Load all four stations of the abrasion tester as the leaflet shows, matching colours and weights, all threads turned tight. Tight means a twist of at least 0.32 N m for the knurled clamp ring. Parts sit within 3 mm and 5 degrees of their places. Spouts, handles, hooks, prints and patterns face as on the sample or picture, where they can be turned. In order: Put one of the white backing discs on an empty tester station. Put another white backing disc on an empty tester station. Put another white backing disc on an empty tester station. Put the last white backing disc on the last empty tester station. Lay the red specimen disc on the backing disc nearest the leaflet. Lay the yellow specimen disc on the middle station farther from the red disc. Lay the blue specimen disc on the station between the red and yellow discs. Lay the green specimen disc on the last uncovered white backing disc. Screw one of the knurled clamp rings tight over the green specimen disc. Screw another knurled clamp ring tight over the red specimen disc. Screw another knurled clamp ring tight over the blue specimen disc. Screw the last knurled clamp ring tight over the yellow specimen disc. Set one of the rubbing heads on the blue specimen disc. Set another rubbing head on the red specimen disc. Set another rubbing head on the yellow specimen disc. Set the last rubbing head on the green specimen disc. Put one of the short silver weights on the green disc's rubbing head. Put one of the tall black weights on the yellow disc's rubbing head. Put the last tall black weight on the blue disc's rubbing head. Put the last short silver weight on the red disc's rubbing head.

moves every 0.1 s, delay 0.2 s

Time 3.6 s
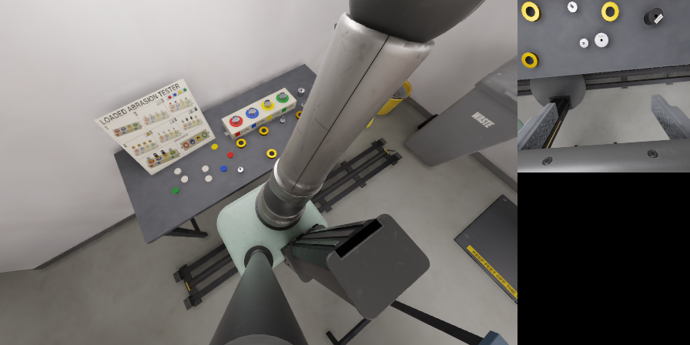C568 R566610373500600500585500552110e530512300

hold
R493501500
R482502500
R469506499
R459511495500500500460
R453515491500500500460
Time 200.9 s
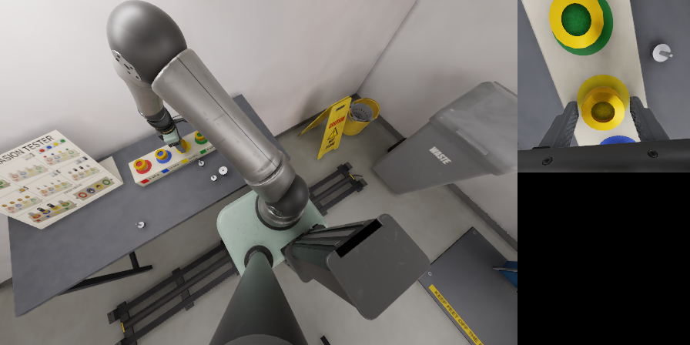C568 R412666353500600500554500416060e460538320

R500500500499449500500
R501500501499450500500
R500500500500450500500
R500500499500450500500
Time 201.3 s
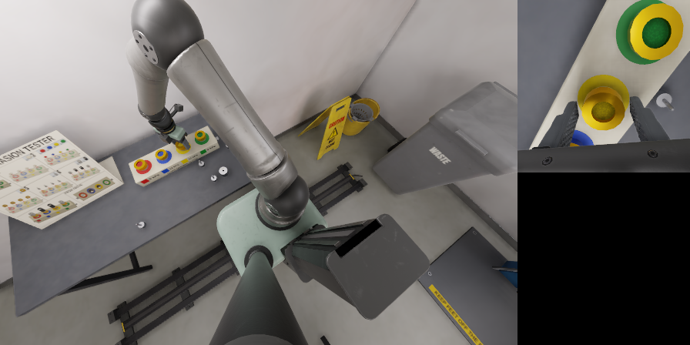C568 R412666353500600500598500479060e465538328

R500501500500449500500
R500500500500449500500
R500500500500450500500e512506517
R500500500500450500500
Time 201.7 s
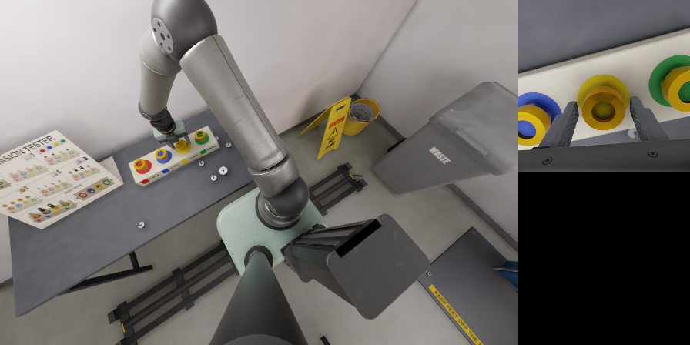C568 R412666353500600500584500554060e470540334

R500500500500449500500
R500500500500449500500
R500501500500450500500e512510517
R500500500500450500500
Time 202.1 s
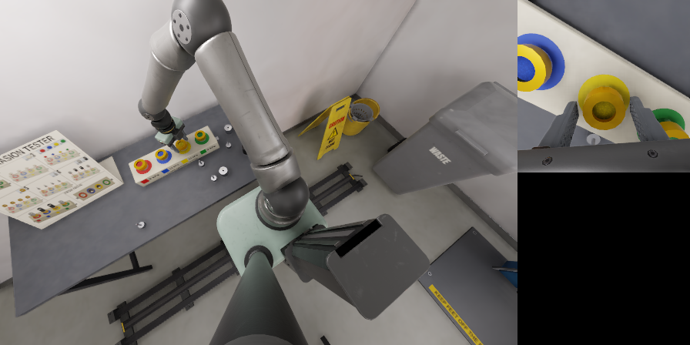C568 R412666353500600500521500598060e475543341

R500500500500449500500
R500500500500451500500
R500500500500459500500
R500500500500470500500e507508511
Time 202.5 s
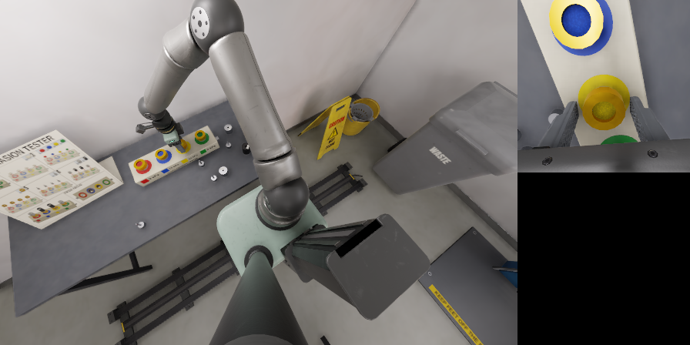C568 R412665353500600500448500585060e480547348

R500500500500484500500
R500500500500495500500
hold
R500500500500500500475
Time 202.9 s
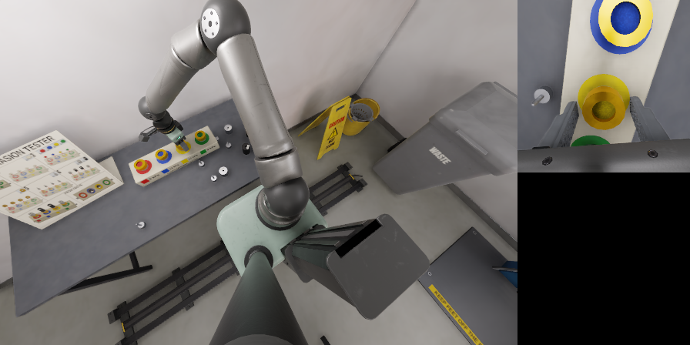C568 R412666353500600500425500567060e482550351

hold
R500500500
hold
hold
hold
